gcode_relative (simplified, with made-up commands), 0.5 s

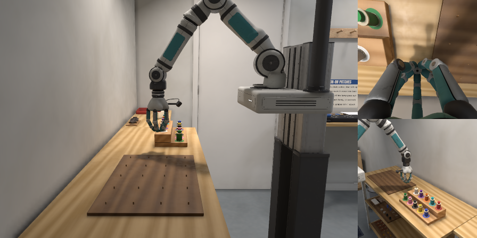R 540 -81 121, 0 0 -100, 78 63 0, 15, tips 0 -15 147, 15 -5 146, 9 12 147, -10 13 147, -15 -5 147. Base. Camera 455 1190 396, -1 -98 -18, -100 1 1

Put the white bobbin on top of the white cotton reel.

G91 G1 X-10.1 Y-110.9 Z29.6 A0.0 B0.0 C0.0 S0.6
